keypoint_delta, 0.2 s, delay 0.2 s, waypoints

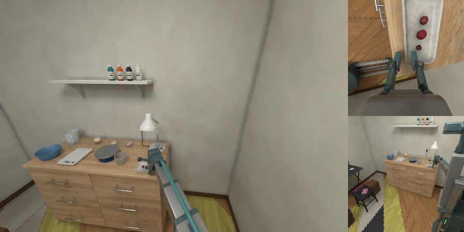R -177 696 680, -22 92 32, 12 -30 95, 25. Base. Camera 738, 0 35 94, 100 0 0

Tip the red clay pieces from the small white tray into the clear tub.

R496518505500499506499501497 B500500500
